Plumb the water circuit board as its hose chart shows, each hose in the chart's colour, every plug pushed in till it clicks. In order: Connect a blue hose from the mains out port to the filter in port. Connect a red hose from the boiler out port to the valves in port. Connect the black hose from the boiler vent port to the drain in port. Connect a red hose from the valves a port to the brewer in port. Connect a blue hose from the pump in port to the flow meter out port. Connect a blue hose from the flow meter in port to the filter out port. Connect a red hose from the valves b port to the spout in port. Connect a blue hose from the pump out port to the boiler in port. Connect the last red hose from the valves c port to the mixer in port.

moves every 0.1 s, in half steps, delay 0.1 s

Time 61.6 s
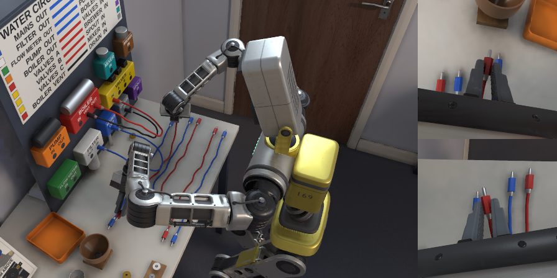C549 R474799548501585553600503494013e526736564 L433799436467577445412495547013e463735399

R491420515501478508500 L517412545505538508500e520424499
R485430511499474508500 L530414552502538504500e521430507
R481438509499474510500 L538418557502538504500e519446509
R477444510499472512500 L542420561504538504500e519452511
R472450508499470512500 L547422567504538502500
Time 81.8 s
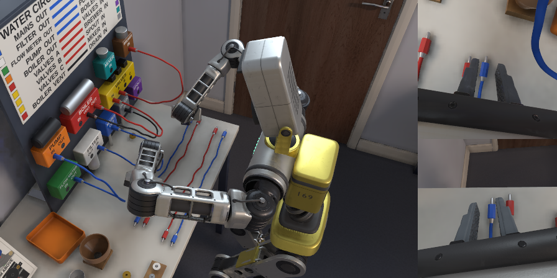C549 R486806556509571570599500487027e527737565 L445806438478577439406500534027e463734406

R500514500 L500514500
R500528500 L498530500500498500500
R500536502 L498538500
R500536502502500500500 L500536500
R500528500 L502526500
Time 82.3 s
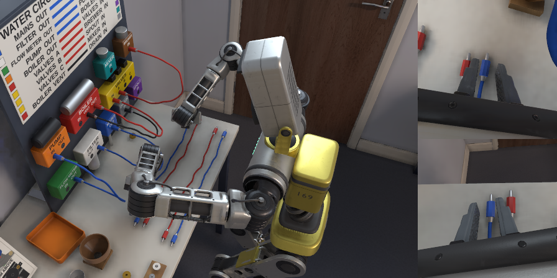C549 R486811556509571570599500487027e526740565 L445811438479577439406500533027e462737407

R500516498 L500516500
R500506500 L498508500
hold
hold
R500500500500500500494 L502500500500500500494
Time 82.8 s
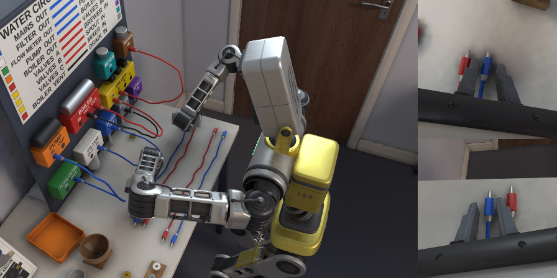C549 R486814556509570570599500487027e525742564 L445815438479577439406500533027e462739408

hold
hold
hold
R500500500500500500479 L498498500500500500479
hold
L500500500
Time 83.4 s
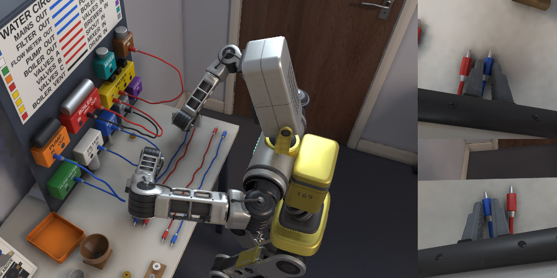C549 R486814556509570570599500487013e525742564 L445815438479577439406500533013e462739408

hold
R500496498 L500496500500502500500
R493476490500496500500 L502474500500506502500
R487452481500490500500 L504448498502512506500
R482436473500480500500 L507428487505522510500
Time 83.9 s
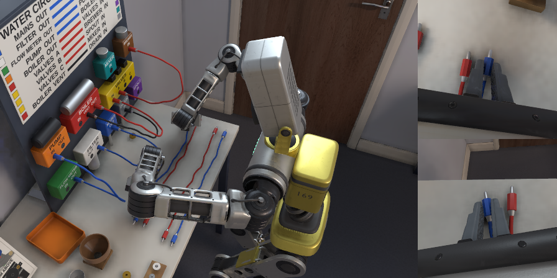C549 R485811555508570571599500489013e525741564 L445811438476576440407499536013e462738407

R480436467500474500500 L506422475507530514500
R479444455500470500500e493446480 L502424466507534514500
R480458443500470500500e484446469 L499432462507536512500
R483470427500468500500e475462462 L495440458507536510500
R486482413500466500500 L495444456507536508500
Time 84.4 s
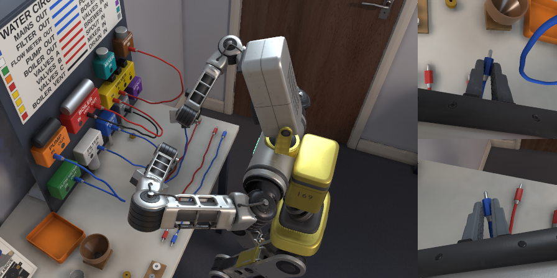C549 R480796541487570570598500518013e522728558 L446790429450576458424485564013e468723385

R485488401500464500500e464476446 L493448456506536506500
R485494395500464500500e461472433 L491452459506536506500
R477496395498466500500e463480430 L483458465509536507500
R469496400498468498500 L476466474511536507500
R457494405500468498500 L467476482511536507500
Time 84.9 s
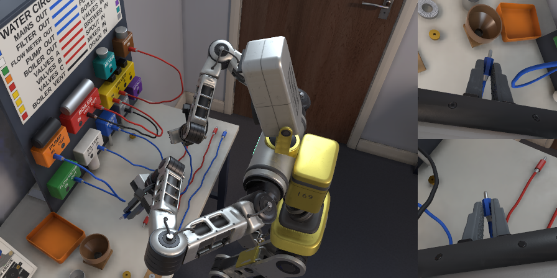C549 R474794514466571562588500548013e512723541 L442778419435575484451475583013e483725357

R449492407500468500500 L461482491513534507500
R442490410498470502500 L454488497517534507500
R436490416498470500500 L448492506519534507500
R428490419500470500500 L443498510521534507500
R424490423500472500500 L441502516522532504500
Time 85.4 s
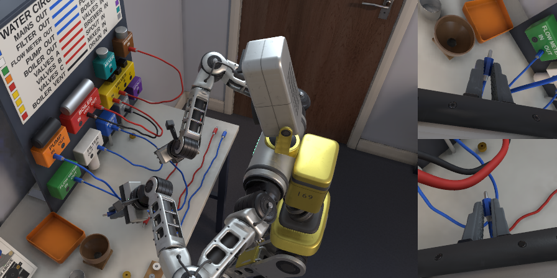C549 R460792492452571552573499568013e506724528 L431775419431571513477462590013e493735345

R421488427500474502500e485522453 L437508520522532502500
R417488434498474502500 L436512527522532502500
R414490446498472500500 L436516533522532500500
R411490456500472500500 L439518540522532498500
R408492474500474502500 L439524550522532498500
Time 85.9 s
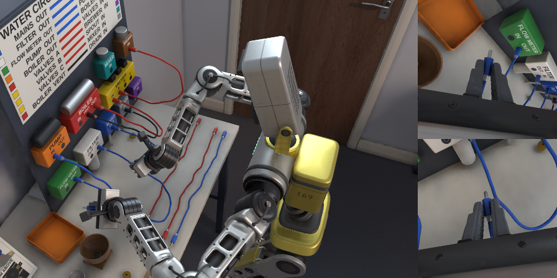C549 R438789475441571539554499584013e503728516 L415778426438564546504444583013e495739344

R407494495500476502500 L440530560522532496500
R411498520498478500500 L445536568520530497500e436524555
R421502540498482500500 L455538573516526497500
R439504546500486502500 L470538564512518495500
R459504541500492502500 L483526549508512497500
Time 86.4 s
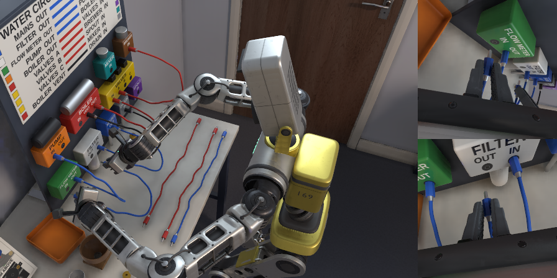C549 R416789477435571526537500593013e501734513 L400786442455555570523431569013e481742356

R480500527 L496514528504508498500
hold
R500500502500500500500
R500500500
L500502500
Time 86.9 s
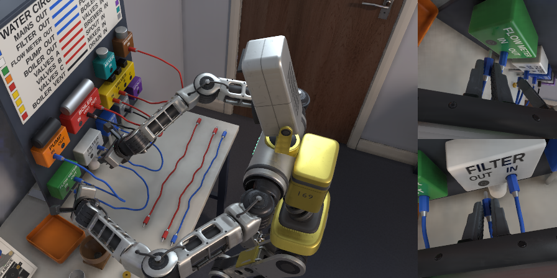C549 R412789482434571525535500594013e501735515 L399789446459554573525429566013e476745361

hold
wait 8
R490498505500498500500 L490498503500500498500
R482498507500496500500 L482498505498500496500
R480500507 L480500507498502496500
R482500505 L482500507500500498500
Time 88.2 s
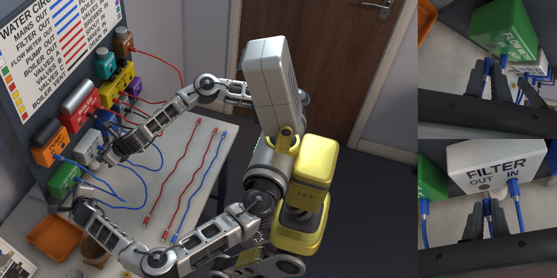C549 R410788483433571524534500594013e501736515 L397789447460555573524429567013e475746362

R480498505500500502500 L480498507
R476498508502500504500 L476498508500498502500
R473498510 L471498510
R473498510 L472498508502496504500
R475498510500498506500 L474498508
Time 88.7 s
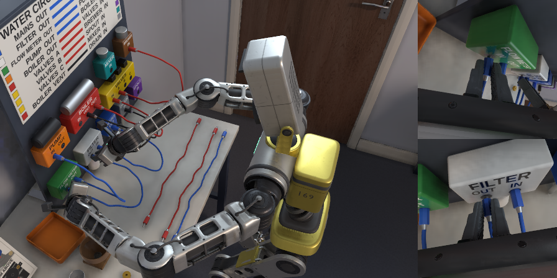C549 R407789484434571524534499594013e501739511 L394789448461557573523430567013e472747367

hold
hold
hold
R492498503500500502500 L492498503502498502500
R500500500500500500500 L500500500500500500500
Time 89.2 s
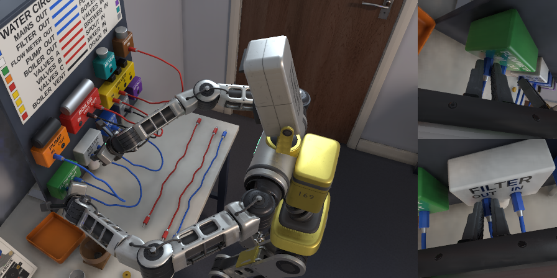C549 R405789484433570524533499594013e501739511 L393789449461556573523430567013e472747367

R502500500 L502500500
R502500500500500500510 L502500500500500500510
R500500500500500500508 L502500500500500500508
hold
hold
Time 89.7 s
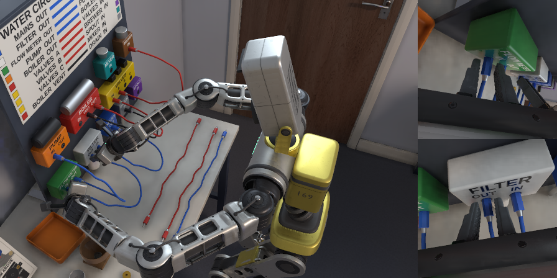C549 R405789484433570524534499594021e501738511 L393789449461556573523430567021e472747367

R504498498 L502498496
R519488489 L511486481500498500500
R534474476500504500500 L523474462498496500500
R553468454500508500500 L538460443494492502500
R570472443500512498500 L549458432492486503503e557462434
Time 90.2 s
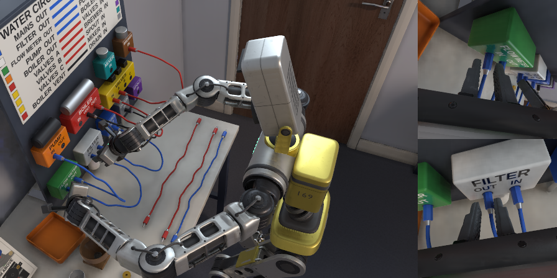C549 R409786482433570525534499594021e501735513 L396786445460557572522430568021e475745362

R587484456500520498500 L559468432490478503500
R599496479500530498503 L566484439486474503500
R601506507498536498500 L569502449484472501500
R600514529498536498500 L567516459484470501500
R597518545498538496500 L566524467484468501500
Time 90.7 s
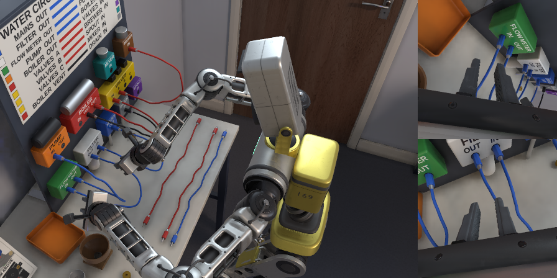C549 R435783474442571539556500583024e503726513 L413780427444563554508439579024e494740344

R596520551498540496500 L562526474484468501503
R592522558500540496500 L558528476484468499500
R589524562500538496500 L555530480484470497500
R583522568498538498500e509492541 L551530486484470497500
R579522573498538498500e513484539 L550528492484468497500
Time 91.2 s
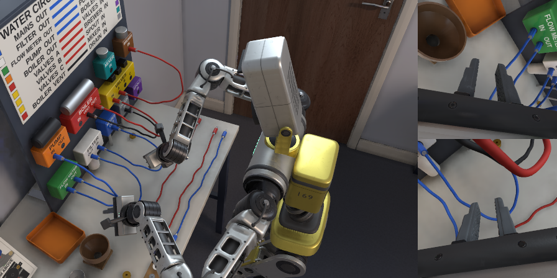C549 R459788488459573555580500560024e505724523 L429788420432569526484451586027e497743342

R576522577498540498500e517482543 L546526497482468495500
R572520581498540496503e521476543 L540526501481470493503
R566520588498540498500e524480550 L536526505483468493500
R561518592498538498500e526492562 L535524508483468493500
R557520594498538498500 L529522514481468491500e428472585
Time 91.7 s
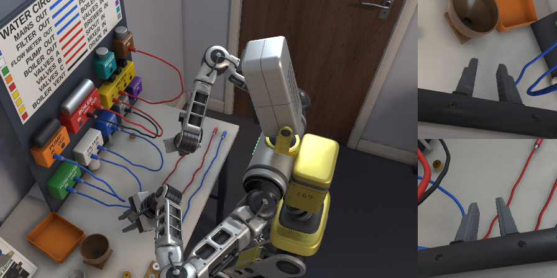C549 R477793507478574563595500532027e510719533 L439794420432573498460465585030e485738351

R551518597498538498500 L523520518483470489500e436476591
R547518597498536498500 L522520523483470489500
R543516597498536500500 L522520525483470489500
R539518595500536500500 L522520529485468487503
R535520594500536500500 L522522533485468487500
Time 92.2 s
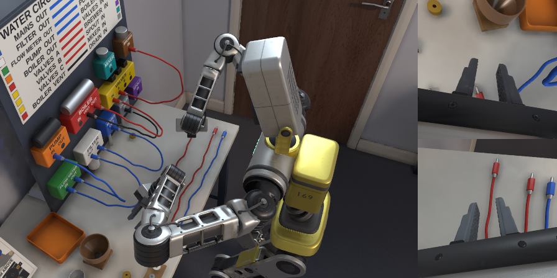C549 R490798533501576565600500499027e520721552 L446799425443576468435482574030e469734375

R526524584498534500500 L520522535487472487500e474502590
R515524571498530500500 L521520539489474487500e482492585
R501524548500524500500 L519516539491478489500e489488577
R492522527500518500500 L515514535495484492500e494490563
R493514511 L507508520498492496500e498492534
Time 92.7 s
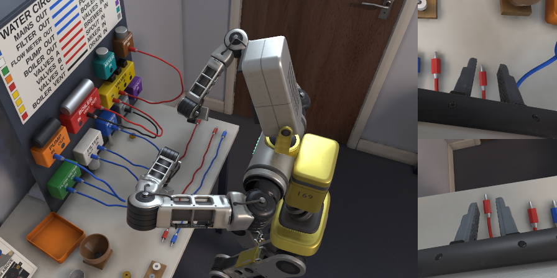C549 R495805553520577561595500469027e528727564 L452805435464576446416499555033e463733401

Le501494512
L500500500
R498498500500500500500
hold
R500500500
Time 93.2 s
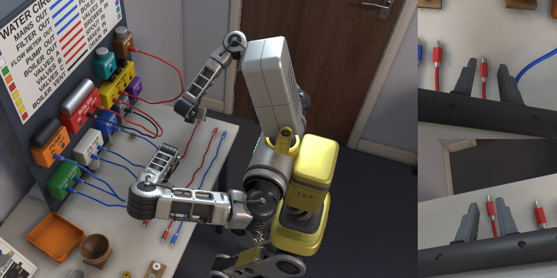C549 R495806554522577560594500466027e528727564 L453806437466577445415500553033e463733403

R500502500 L500502500
R500514500 L498514500
R500528500 L498528500
R500536500 L498536500
R500536500 L500536500
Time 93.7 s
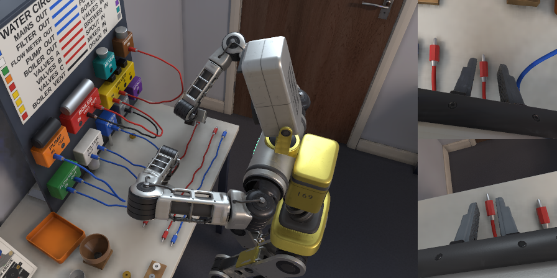C549 R495809554522577560594500466027e527729564 L453810437466576445415500553033e463734403

R500528500 L500526500
R500516500 L500516500
R500506500
hold
L500500500
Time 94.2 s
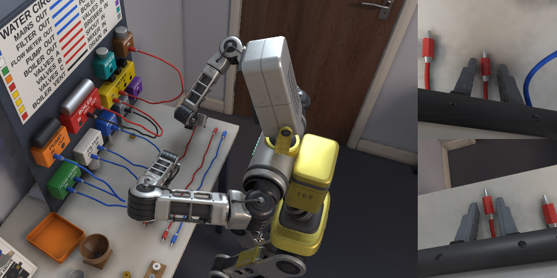C549 R495815554522577561594500466027e525732563 L453815437466576445415500553033e462738405

R500500500500500500494 L500500500500500500488
hold
hold
hold
R500500500500500500479 L500500500500500500479
hold
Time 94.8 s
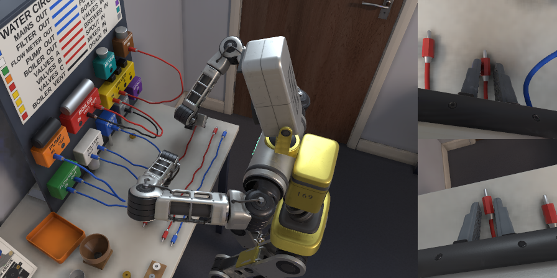C549 R495815554522577560594500466013e525732563 L453815437466576445415500553013e462738405

hold
hold
R500496500 L500496500
R504476494500498500500 L498478506500502500500
R507450487500494502500e512462499 L497456512502506502500
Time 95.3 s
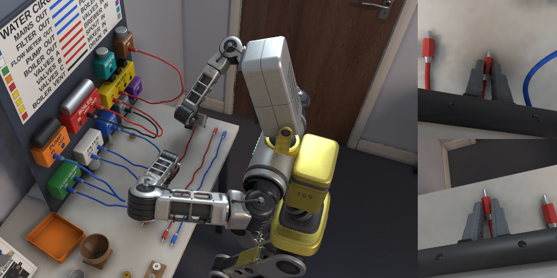C549 R495813554521577561594500467013e526731563 L452813438466576445415500553013e462737404

R515424485502488504500 L493436517502510504500
R523410486502484506500 L489424519502514504500
R522410492502478506500 L496418532504520504500e514440501
R514418503503472508500 L507416548504526506500e521426519
R501434516501466508500 L522424563505530508500e522434531
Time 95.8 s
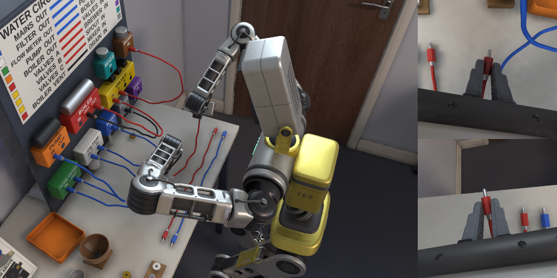C549 R499793551508576564598505481013e534719565 L451795444457577453423496564013e464727403

R492450525501466508500 L535434572504532506500e525440540
R484464529501466508500 L544442577504534504500e529440548
R480472531501464510500 L548446579506534504500e529448546
R476478534499464510500 L550450581506534504500
R474482532499466508500e565530534 L548452583506532504500
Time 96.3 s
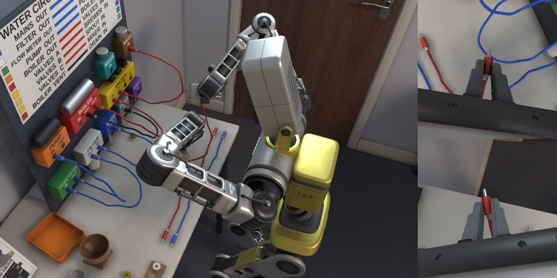C549 R496782558481576562598513514013e551715572 L462779463441576472446489584013e471710414

R470486532497466508500e565544534 L544454585508532503500
R468488530497466508500e562552532 L538456588508534503500
R466488526497464510500e560552526 L528460590508534503500
R464492523497464510500 L516462591510532503500
R461496519495466510500 L504466592512530501500
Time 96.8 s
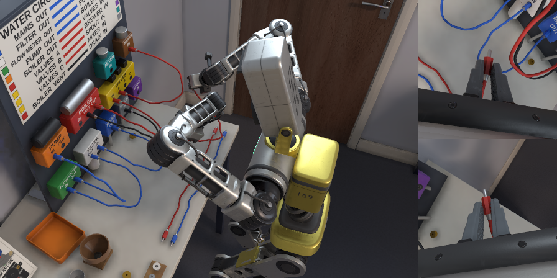C549 R487778566457575550587522543013e567725580 L472767486434575497474482595013e478705425

R457500513493466511500 L495468593512530501500
R452502507493466511500 L481472594514530501500
R450506502491466511500 L469476594516528501500e491524517
R448510498491466511500 L455482595516526501500
R445514494491468511500 L446486594516524501500
